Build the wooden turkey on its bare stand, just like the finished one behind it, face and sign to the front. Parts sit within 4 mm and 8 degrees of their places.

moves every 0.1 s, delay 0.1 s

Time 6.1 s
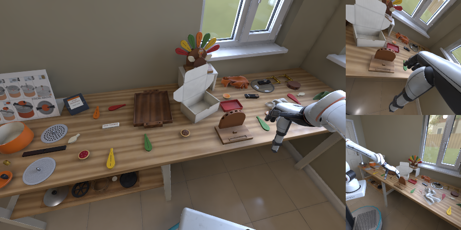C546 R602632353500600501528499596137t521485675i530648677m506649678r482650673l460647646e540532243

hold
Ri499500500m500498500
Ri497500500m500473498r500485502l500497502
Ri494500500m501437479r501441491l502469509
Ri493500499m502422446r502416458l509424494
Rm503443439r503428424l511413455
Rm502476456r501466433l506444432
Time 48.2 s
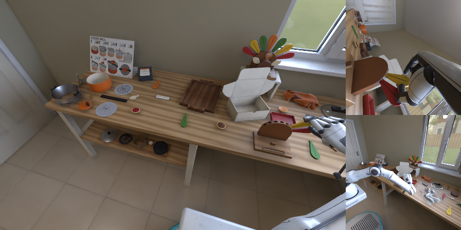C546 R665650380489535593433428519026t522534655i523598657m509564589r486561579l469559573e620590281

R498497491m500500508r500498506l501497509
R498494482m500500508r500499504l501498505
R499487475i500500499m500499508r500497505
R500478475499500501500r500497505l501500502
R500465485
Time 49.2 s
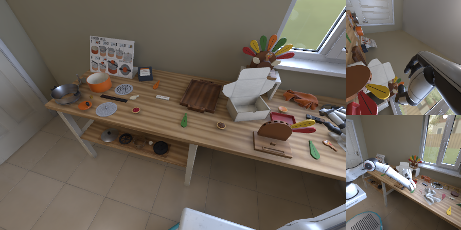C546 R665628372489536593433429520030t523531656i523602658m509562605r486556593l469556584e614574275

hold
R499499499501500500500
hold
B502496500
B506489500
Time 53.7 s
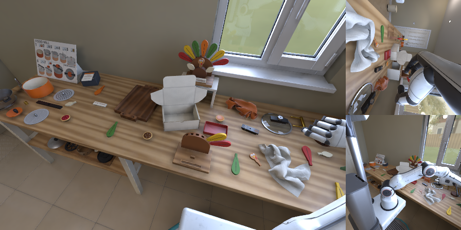C546 R656645366480549585402488484030t523531657i523602658m509562605r486557594l470555585e613576280

R496511494498487486500
R496510494499487486500
R497511495499487487500
R498510495499486487500
R498510495498486487500
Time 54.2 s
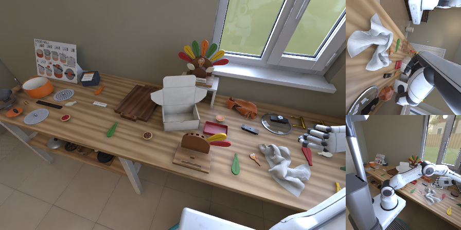C546 R654651363474556579409513461030t523531657i523602658m509562605r486557594l470555585e612576283

R498509495498486487500
R499508495499485488500
R500509495499485488500
R501509496498485489500
R501507496498485489500
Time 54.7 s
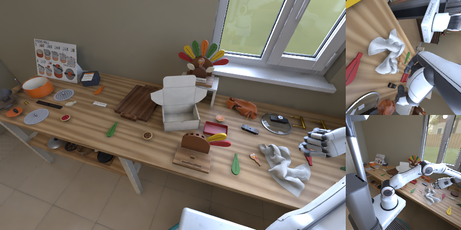C546 R654658360467564570428531438030t523531657i523602658m509562605r486557594l470555585e610577287

R501508496498485489500
R502508496498485489500
R503507496498484489500
R504506497498484490500
R504506497497484491500
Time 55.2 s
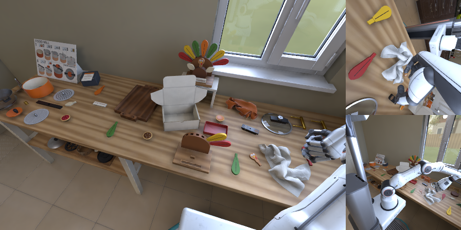C546 R656663357462573557457541419030t523531657i523602658m509562605r486557594l470555585e607577292

R504507498497484491500
R505507498497484491500
R506506498497483491500
R506506498497483491500
R506505499496483492500
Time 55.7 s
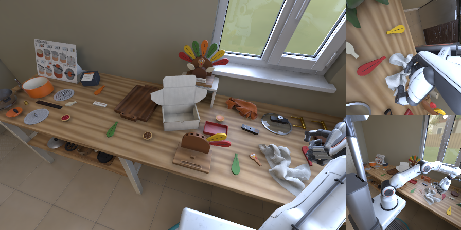C546 R659667355459582540492541409030t523531657i523602658m509562605r486557594l470555585e604578297

R507505500496484492500
R507505500496484492500
R507504500496483493500
R507504501495483493500
R508505502495483493500
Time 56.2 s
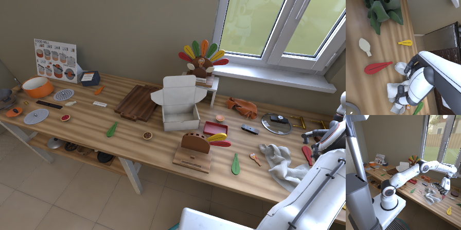C546 R664671354460589521526533409030t523531657i523602658m509562605r486557594l470555585e601579301

R508505502495483493500
R508504503495483494500
R508504503494483494500
R508504504494483494500
R507505504494483495500
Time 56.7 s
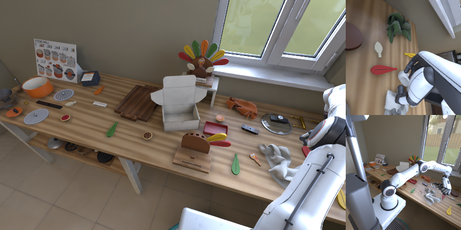C546 R669674355467594499558519421030t523531657i523602658m509562605r486557594l470555585e598582306

R507505504494483495500
R507505505493483495500
R506505506493483496500
R506506506493483496500
R506506506493483496500
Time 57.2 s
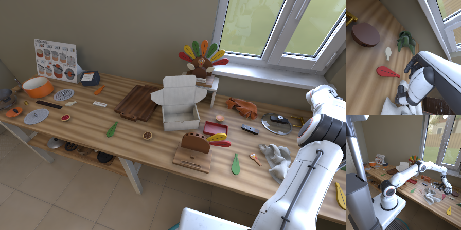C546 R674677357478595477581505442030t523531657i523602658m509562605r486557594l470555585e595584310

R504506507492484496500
R503507507492484497500
R502507507493485497500
R501505506494488498500
R500504505495491498500
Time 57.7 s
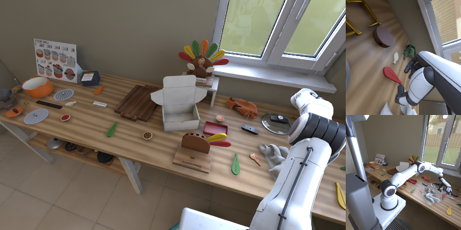C546 R677681360492591459595494468030t523531657i523602658m509562605r486557594l470555585e592587314

R500502503498495499500
hold
hold
hold
hold
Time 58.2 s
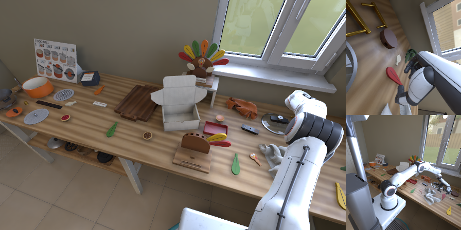C546 R678682361495590456596492474030t523531657i523602658m509562605r486557594l470555585e591587315

hold
R500499498
hold
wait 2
R506507505
R512514511
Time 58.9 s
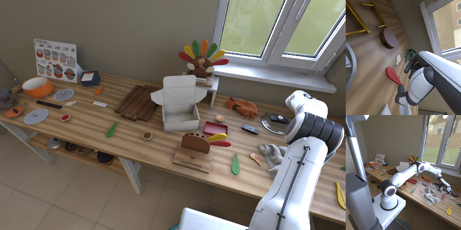C546 R679683362496590456596492474030t523531657i523602658m509562605r486557594l470555585e592589315

R512519512
R509516509
R505514504
R502511501
R499509500
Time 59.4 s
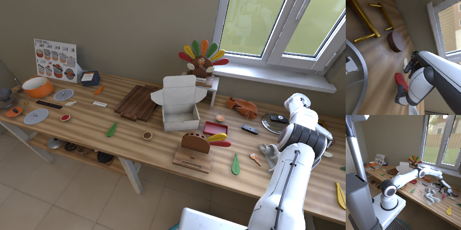C546 R683692366495589456596493474030t523531657i523602658m509562605r486557594l470555585e595604318

R499507500
hold
hold
hold
R499499498t503505499i501495498
R498496498
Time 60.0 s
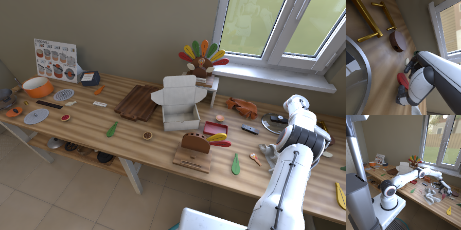C546 R683693366495590456596493474030t521531656i523602658m509562605r486557594l470555585e595604318

R498496499499501499500
Ri500495500
R499499499500500500500t500503499i500495500
Rt500504499
Rt500504500i500495500
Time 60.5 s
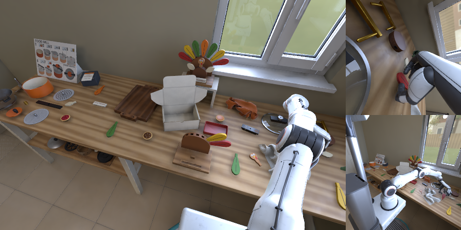C546 R683692366495589456596492474020t524537654i524594656m509562605r486557594l470555585e595604318

Ri501495500
Rt500500499i500498499
Rt500506497i501493496m500500497r500501497l500501497
Rt501511495i502489494m500499495r500500496l501500496
Rt501513496i502488495r500500496l501501496
